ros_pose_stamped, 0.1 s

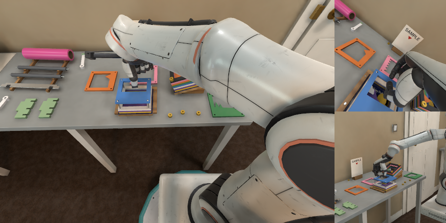R 510 287 854, -3 3 -100, 100 5 -3, 1, tips 25 51 154, 26 82 156, 9 64 89, -14 60 80, -31 60 72. Base. Head 0 54. Camera 13 157 1329, 58 0 -81, 0 -100 0
pose: {position: {x: 0.5102, y: 0.2870, z: 0.8536}, orientation: {x: -0.688, y: -0.725, z: 0.001, w: 0.020}}
gripper: {position: 0.0011}
thumb: {thumb_x: 0.0249, thumb_y: 0.0507, thumb_z: 0.1545}
index: {index_x: 0.0256, index_y: 0.0824, index_z: 0.1557}
middle: {middle_x: 0.0090, middle_y: 0.0640, middle_z: 0.0891}
ring: {ring_x: -0.0145, ring_y: 0.0602, ring_z: 0.0799}
little: {little_x: -0.0312, little_y: 0.0595, little_z: 0.0724}
base: {forward: 0.0000, left: 0.0000, turn_left: 0.000}
head: {pan: -0.001, tilt: 0.949}

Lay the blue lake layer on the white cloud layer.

pose: {position: {x: 0.5106, y: 0.2879, z: 0.8458}, orientation: {x: -0.688, y: -0.725, z: 0.001, w: 0.020}}
gripper: {position: 0.0000}
thumb: {thumb_x: 0.0259, thumb_y: 0.0611, thumb_z: 0.1496}
index: {index_x: 0.0274, index_y: 0.0724, index_z: 0.1508}
middle: {middle_x: 0.0090, middle_y: 0.0634, middle_z: 0.0897}
ring: {ring_x: -0.0148, ring_y: 0.0605, ring_z: 0.0795}
little: {little_x: -0.0306, little_y: 0.0595, little_z: 0.0725}
base: {forward: 0.0000, left: -0.0002, turn_left: 0.000}
